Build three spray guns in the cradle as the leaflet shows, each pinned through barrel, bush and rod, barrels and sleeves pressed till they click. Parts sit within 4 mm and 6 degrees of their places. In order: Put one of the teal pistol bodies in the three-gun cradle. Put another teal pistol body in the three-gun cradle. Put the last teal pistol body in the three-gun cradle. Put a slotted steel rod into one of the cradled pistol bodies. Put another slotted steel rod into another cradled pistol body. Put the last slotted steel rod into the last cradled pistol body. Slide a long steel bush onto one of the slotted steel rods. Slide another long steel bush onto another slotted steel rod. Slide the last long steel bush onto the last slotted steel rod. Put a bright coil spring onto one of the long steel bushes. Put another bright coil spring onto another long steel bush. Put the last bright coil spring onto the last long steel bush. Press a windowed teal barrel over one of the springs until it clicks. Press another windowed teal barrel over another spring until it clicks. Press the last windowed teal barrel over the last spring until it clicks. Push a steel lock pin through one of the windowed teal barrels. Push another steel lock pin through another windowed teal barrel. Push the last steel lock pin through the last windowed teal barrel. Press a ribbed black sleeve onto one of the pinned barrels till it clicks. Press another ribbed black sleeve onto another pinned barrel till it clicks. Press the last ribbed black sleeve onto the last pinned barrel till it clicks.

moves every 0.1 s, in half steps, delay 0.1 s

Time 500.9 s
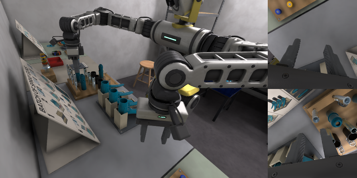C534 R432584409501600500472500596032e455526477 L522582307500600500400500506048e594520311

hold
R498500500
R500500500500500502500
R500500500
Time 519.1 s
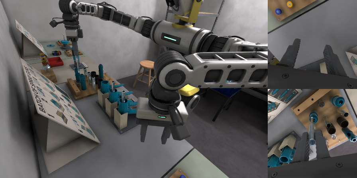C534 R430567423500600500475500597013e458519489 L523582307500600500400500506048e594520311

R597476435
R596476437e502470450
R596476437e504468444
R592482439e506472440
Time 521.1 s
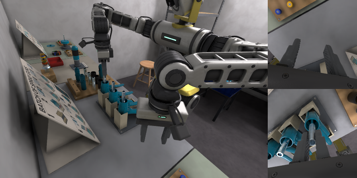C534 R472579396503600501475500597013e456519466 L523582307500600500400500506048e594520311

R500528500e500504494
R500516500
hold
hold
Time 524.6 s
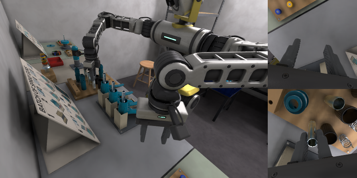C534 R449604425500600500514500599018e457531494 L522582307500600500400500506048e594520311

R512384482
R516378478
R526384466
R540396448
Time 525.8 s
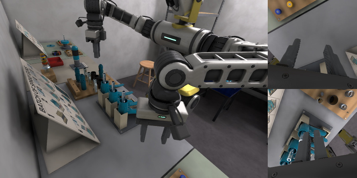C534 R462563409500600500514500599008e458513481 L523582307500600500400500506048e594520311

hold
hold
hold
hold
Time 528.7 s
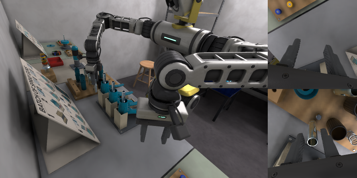C534 R453608420500600500511500599033e456532489 L523582307500600500400500506048e594521311

R500500500500498500476
hold
R500500500500500500500
hold
hold
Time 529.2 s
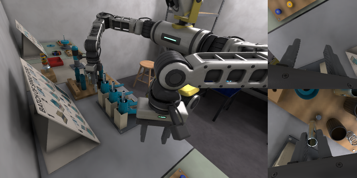C534 R453608420500600500510500600018e456532489 L523582307500600500400500506048e594521311

hold
R500484500
R500464500
R500434500
R500408500
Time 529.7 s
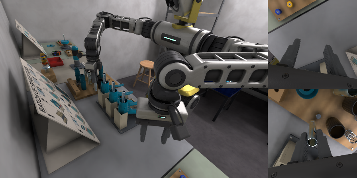C534 R453606420500600500510500599018e456531490 L522582307500600500400500506048e594521311

R500390500e508456510
R502382498e508452502
R512384484e506452486
R528394464e502452466
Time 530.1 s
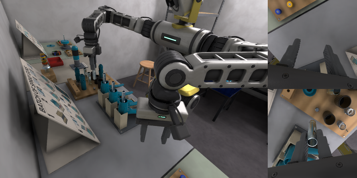C534 R453581419500600499510501599018e458522492 L522582307500600500400500506048e594520311

R546418438500502500500e500454438
R561442418
R569454409500502500500
R571456407500502500500
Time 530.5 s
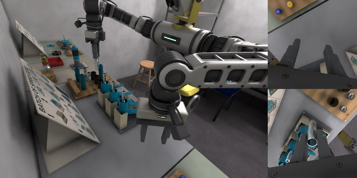C534 R462563407500600500511500599018e458512479 L523582307500600500400500506048e594521311

R571458407
R569458407e529462402
R569458409500502500500e539462404
R571458409e547470404
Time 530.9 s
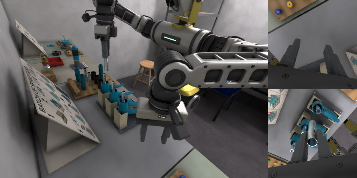C534 R478553387500600500512500599018e462504457 L522582307500600500400500506048e594520311

R571462407498502500500e555478406
R567476411
R544524442
R518570476
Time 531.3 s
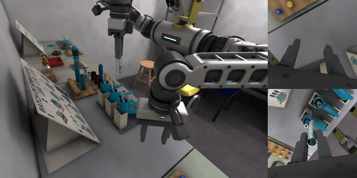C534 R494545367500600500514500599018e474499436 L523582307500600500400500506048e594520311

R500574498
R496548504
R498522504
hold
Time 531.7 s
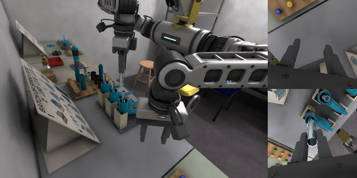C534 R496558364500600500514500599018e473505433 L522582307500600500400500506048e594520311

hold
hold
hold
R508504488500502500500
R514508478
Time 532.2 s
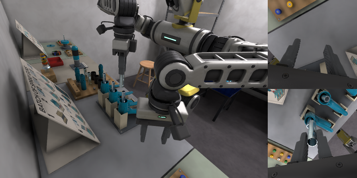C534 R496559364500600500514500599018e473505433 L523582307500600500400500506048e594520311

R512510480
R506510488
R502510496
R502510500
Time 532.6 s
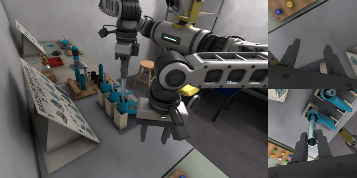C534 R498561360500600500514500599018e475507429 L523582307500600500400500506048e594520311

R502516500
R500522500
R500536502
R502550502
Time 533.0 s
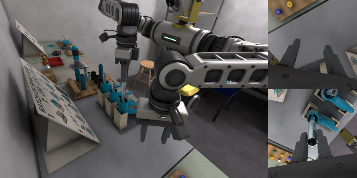C534 R498566360500600500514500599018e475508429 L523582307500600500400500506048e594520311

R502558500
R500558500e496520494
R500546500
R500532500
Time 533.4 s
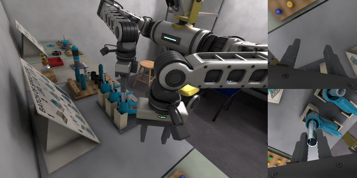C534 R498578361500600500514500599018e473513428 L523582307500600500400500506048e594520311

R500528500
R500530500
R500530500
R500528500
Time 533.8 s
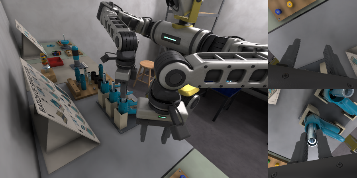C534 R499585361500600500514500599018e472516427 L523582307500600500400500506048e594520311

R500516500
hold
R500500500
hold
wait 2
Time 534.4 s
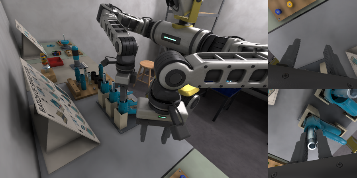C534 R499588361500600500514500599018e472518426 L523582307500600500400500506048e594520311

R500500500500500500513
hold
hold
hold
R500492500
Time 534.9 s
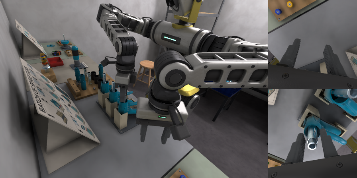C534 R499588361500600500514500599031e472518426 L523582307500600500400500506048e594520311

R500476500
R500446500
R500416500
R490404514
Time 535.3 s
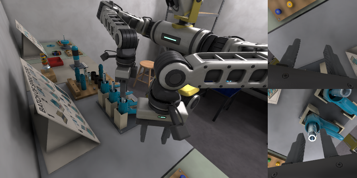C534 R499579361500600500514500599031e473515427 L522582307500600500400500506048e594520311

R470414538
R451448564
R437494585e455490588
R429524595e451508600
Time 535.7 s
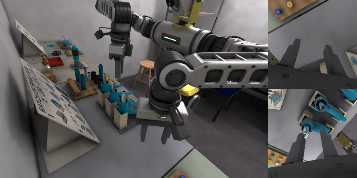C534 R491565371500600499514501599031e469508437 L523582307500600500400500506048e594520311

R427532597e457516602
R427532597e465522604
R427532597e475524604
R429532597e483528606
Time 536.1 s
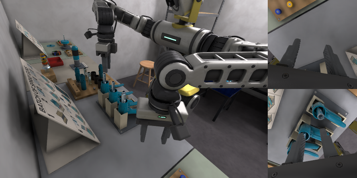C534 R474571392500600499514501599031e459511460 L523582307500600500400500506048e594520311

R429530597e493528602
R427532597e501528598
R427530597
R427530597502500500503
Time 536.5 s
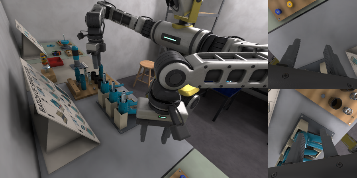C534 R458578413500600499514501599031e457517483 L523582307500600500400500506048e594521311

R429532597
R433544589
R441562578
R456580556e512526534
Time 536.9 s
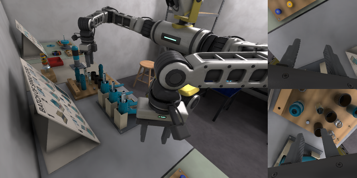C534 R444585431500600500514500599034e461525502 L523582307500600500400500506048e594520311

R478592526e500518504
R494582506e494520492
R500560500e494520492
R500532498e496506492
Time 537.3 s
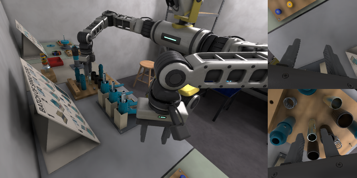C534 R439605439500600500514500599034e462530505 L523582307500600500400500505048e594520311

R500512498e498502496
R500500498500500500476
hold
hold
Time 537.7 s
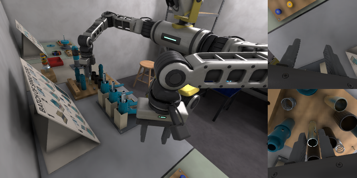C534 R438608439500600500514500599018e461531504 L523582307500600500400500506048e594520311

hold
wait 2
R500486500
R500466500
R502438498
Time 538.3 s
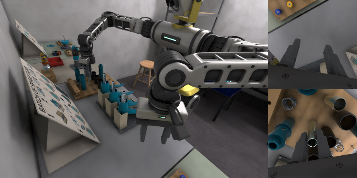C534 R438606439500600500514500599018e461531504 L522582307500600500400500506048e594520311

R508416490
R524408470
R540412450
R551422432e486458452
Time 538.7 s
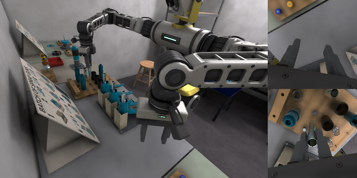C534 R442588434500600500514500599018e462527504 L523582307500600500400500506048e594520311

R557432424e486452440
R561438420
R561438420
R561438420
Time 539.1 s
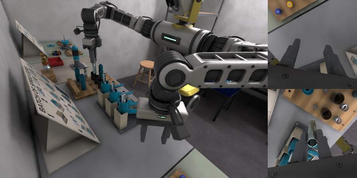C534 R453575420500600500514500599018e459518492 L523582307500600500400500506048e594520311

R561438420
R561438420e509454418
R561436418e517452416
R561438418e523458414
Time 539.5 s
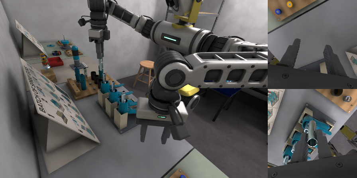C534 R467561402500600501514499599018e459508474 L522582307500600500400500506048e594520311

R559448422e527464418
R549488434
R538530452
R518546474
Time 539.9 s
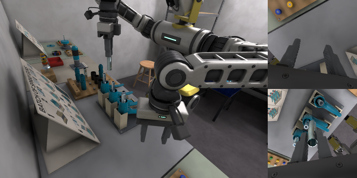C534 R480551385500600501514499599018e465501456 L523582307500600500400500506048e594520311

R506538492
R500522500
hold
hold
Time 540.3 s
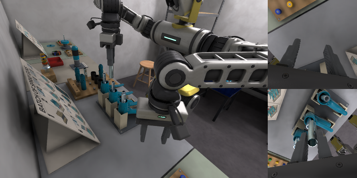C534 R482559382500600500514500599018e464504452 L522582307500600500400500506048e594520311

hold
R508502490
R514506478
R514510480498500500500
R508510488
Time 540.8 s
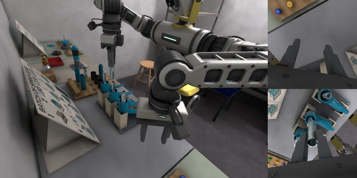C534 R484560380500600500514500599018e465504449 L523582307500600500400500506048e594520311

R502510496
R500510498
R500514500
R500522502
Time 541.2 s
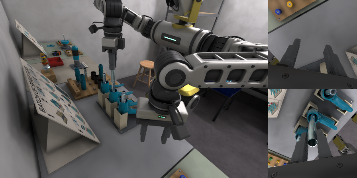C534 R485562378500600499514501599018e465505448 L523582307500600500400500506048e594520311

R500538502
R500550500
R500558500
R502556500e496518492
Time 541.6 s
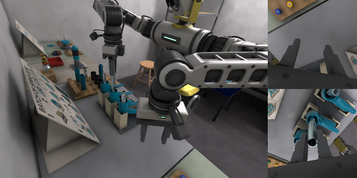C534 R485570378500600499514500599018e463509447 L523582307500600500400500506048e594520311

R502546502
R500532502
R500530500
R500530500
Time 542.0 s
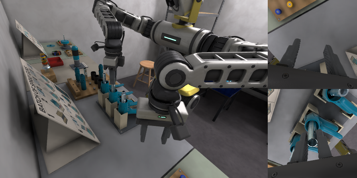C534 R485581379500600499514501599018e462513446 L523582307500600500400500506048e594520311

R500530500
R500528500
R500516500
R500504500
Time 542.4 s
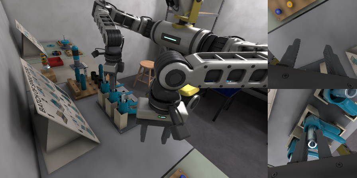C534 R485587378500600499514501599018e462516445 L523582307500600500400500506048e594520311

hold
hold
R500500500500500500513
hold
hold
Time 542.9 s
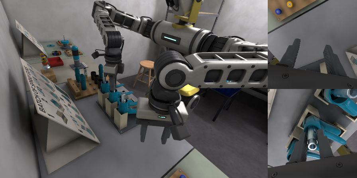C534 R485588378500600499514501599031e462516445 L523582307500600500400500506048e594520311

hold
R500492500
R500476500
R498448502
R494416506
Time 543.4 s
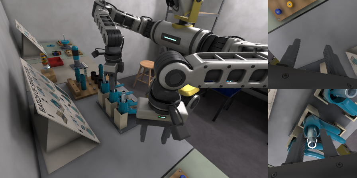C534 R485586379500600499514501599031e462515446 L522582307500600500400500506048e594520311

R478420528
R452454562e487480572
R435490589e479498596
R427514597e479516604
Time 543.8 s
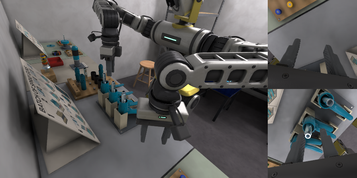C534 R480571385500600499514501599031e461509455 L523582307500600500400500506048e594520311

R427526597e485528604
R427530597502500500500e493532600
R427530597e501532598
R427530597e509530594
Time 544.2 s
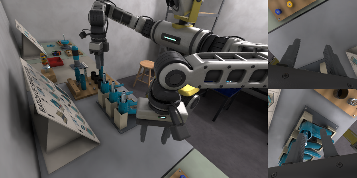C534 R463575407500600499514501599031e457514479 L523582307500600500400500506048e594520311

R427528597e517528592
R427526597
R427528597502500502503
R427530597
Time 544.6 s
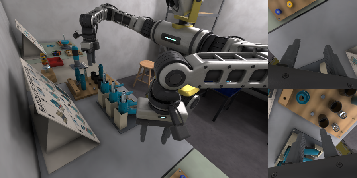C534 R447581428501600499514501599031e460521499 L523582307500600500400500506048e594520311

R431536593
R435550587
R451568566
R472586534e500516502
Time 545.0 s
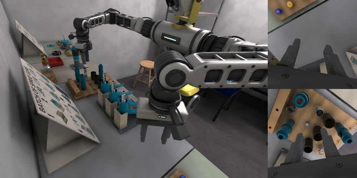C534 R432590448500600500514500599034e466528512 L523582307500600500400500506048e594520311

R490582512
R498558502
R500532500
R500512498500500500500
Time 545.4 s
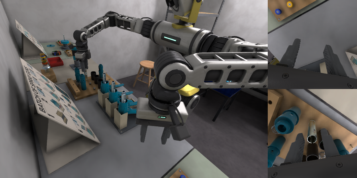C534 R428607453500600500514500599034e465532512 L523582307500600500400500506048e594521311

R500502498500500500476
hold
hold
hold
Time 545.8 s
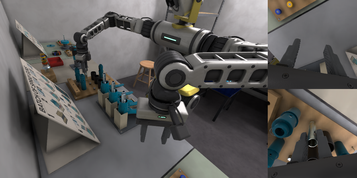C534 R428608453500600500514500599018e465532511 L523582307500600500400500506048e594520311

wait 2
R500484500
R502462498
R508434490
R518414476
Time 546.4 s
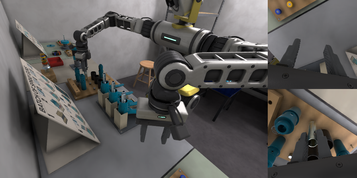C534 R428606453500600500514500599018e465531512 L522582307500600500400500506048e594520311

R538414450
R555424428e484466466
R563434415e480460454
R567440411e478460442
